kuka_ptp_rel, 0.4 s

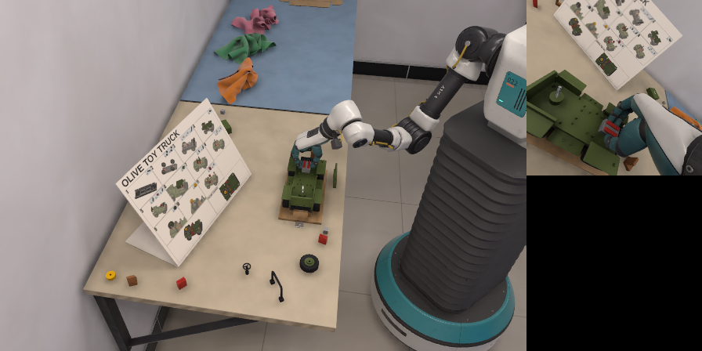R joints 24 7 102 -18 -95 37, 515 -337 864, -1 0 -100, 72 -70 -1, 21, tips 15 27 124, 23 64 125, 6 64 125, -10 43 56, -22 42 51. Torso joints 310. Base. Camera 1229 494 1877, -39 -60 -70, -83 56 -1

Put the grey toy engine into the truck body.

PTP_REL {A1 -0.20, A2 0.05, A3 -0.13, A4 0.06, A5 0.30, A6 0.14}
GRIP(6.6)
SET_thumb({thumb_x -1.4, thumb_y -8.4, thumb_z 2.7})
SET_index({index_x 0.8, index_y 5.2, index_z 0.7})
SET_middle({middle_x -0.4, middle_y 4.2, middle_z 2.0})
